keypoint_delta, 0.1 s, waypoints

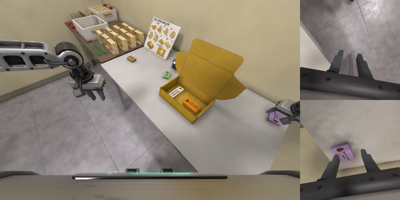R 666 480 247, 30 91 27, -67 0 74, 54. L -241 379 286, 0 100 0, -100 0 0, 34. Base. Head 0 54. Camera 540, 0 81 58, 100 0 0

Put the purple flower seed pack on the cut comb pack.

R527504506501500495506500499 L500500500 B500500500 E497497
